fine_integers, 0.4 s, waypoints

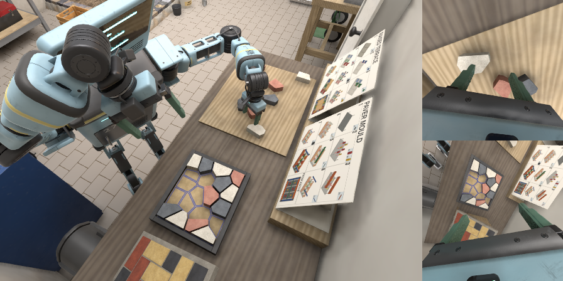R 471 12 495, 19 31 -93, 39 85 36, 110. L 380 470 85, 1 0 -100, -99 12 -1, 75. Base. Camera 819 -101 927, -44 34 -83, 62 78 -1
47116,1173,49529,6440,28995,5318,11000,37953,47020,8499,-20816,23517,-110,7490,0,0,0

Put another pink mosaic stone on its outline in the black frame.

47095,1181,49541,6441,28995,5309,11000,34252,54385,7675,-20563,23768,39,7490,0,-5,1
